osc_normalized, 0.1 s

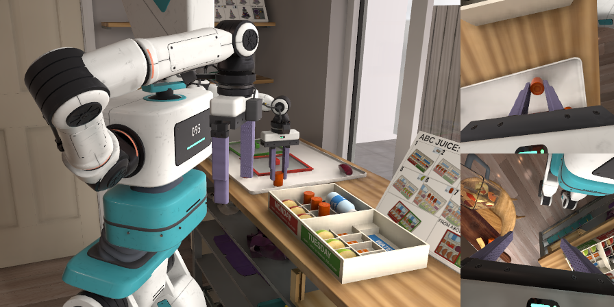R 316 -197 1098, 0 0 -100, 0 100 0, 128. L 211 569 840, 0 0 -100, -81 -59 0, 34. Base. Camera 578 -937 1394, -33 90 -29, 94 34 0

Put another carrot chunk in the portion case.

[0.000, 0.000, 0.000, 0.000, 0.000, 0.000, -1.00, 0.001, -0.002, 0.061, 0.000, 0.000, 0.000, 0.51, 0.000, 0.000, 0.000]
